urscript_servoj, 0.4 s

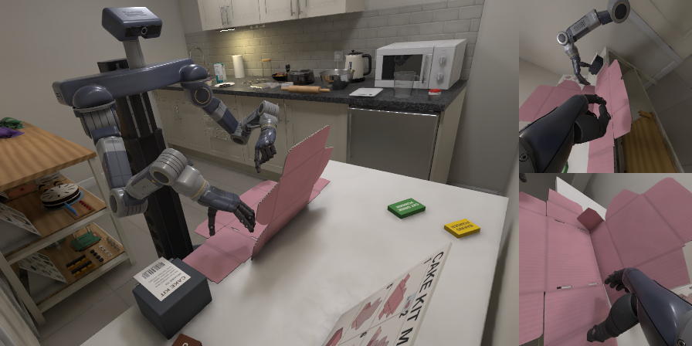R joints 18 51 -21 72 41 -88 -40, 618 -168 66, 7 -3 -100, 65 76 2, 88, tips 15 -5 125, 21 98 125, 4 98 125, -12 99 122, -28 98 106. L joints 71 40 -66 108 76 -78 -64, 464 190 63, 39 -11 -91, -22 95 -21, 0, tips 32 -77 95, 29 -110 121, 5 -41 64, -10 -38 58, -22 -37 54. Torso joints 553. Base. Camera 1133 -573 546, -62 65 -45, 76 64 -11
servoj([0.3122, 0.8862, -0.3618, 1.2543, 0.7221, -1.5353, -0.7024]) # right
rq_move(20) # right
set_thumb([0.015, -0.005, 0.125]) # right
set_index([0.021, 0.098, 0.125]) # right
set_middle([0.004, 0.098, 0.125]) # right
set_ring([-0.012, 0.099, 0.122]) # right
set_little([-0.028, 0.098, 0.106]) # right
servoj([1.2455, 0.6971, -1.1565, 1.8820, 1.3333, -1.3545, -1.1240]) # left
rq_move(255) # left
set_thumb([0.032, -0.077, 0.095]) # left
set_index([0.029, -0.110, 0.121]) # left
set_middle([0.005, -0.041, 0.064]) # left
set_ring([-0.010, -0.038, 0.058]) # left
set_little([-0.022, -0.037, 0.054]) # left
set_torso([0.553])
set_base([0.000, 0.000, 0.0000])

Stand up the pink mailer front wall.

servoj([0.2294, 0.9212, -0.4067, 1.2131, 0.8008, -1.5180, -0.9047]) # right
set_thumb([0.015, -0.005, 0.124]) # right
set_little([-0.028, 0.100, 0.105]) # right
servoj([1.3178, 0.6501, -1.1797, 1.8792, 1.3641, -1.3638, -1.3685]) # left
set_thumb([0.032, -0.078, 0.095]) # left
set_little([-0.022, -0.038, 0.055]) # left
set_base([0.000, 0.000, 0.0001])
